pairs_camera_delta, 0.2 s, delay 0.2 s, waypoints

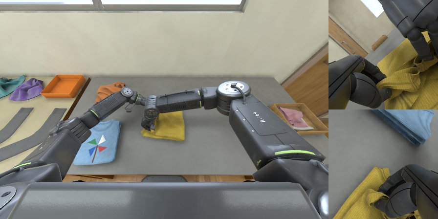R -67 109 620, 40 58 71, -90 13 41, 1, tips 13 34 103, 18 49 105, 3 48 104, -11 44 103, -23 45 92. L -52 10 689, 41 56 73, -91 17 38, 1, tips 14 -36 102, 18 -51 106, 3 -50 105, -11 -44 102, -23 -46 92. Base. Head 0 54. Camera 1385, 0 -58 -82

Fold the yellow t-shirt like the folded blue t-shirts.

R: position x=-10 y=+2 z=+5 rotation rx=+1.0 ry=-5.2 rz=+3.7 grip=+1 thumb thumb_x=-1 thumb_y=-5 thumb_z=+1 index index_x=-1 index_y=+2 index_z=-1 middle middle_x=+0 middle_y=+4 middle_z=+1 ring ring_x=+0 ring_y=+7 ring_z=-1 little little_x=+0 little_y=+6 little_z=+0 | L: position x=-8 y=+2 z=+5 rotation rx=+0.4 ry=-5.0 rz=+3.5 grip=+3 thumb thumb_x=-2 thumb_y=+7 thumb_z=+2 index index_x=-1 index_y=+0 index_z=-1 middle middle_x=+0 middle_y=-3 middle_z=+0 ring ring_x=+0 ring_y=-7 ring_z=-1 little little_x=+0 little_y=-8 little_z=+0 | base forward=+0 left=+0 turn_left=+0.0
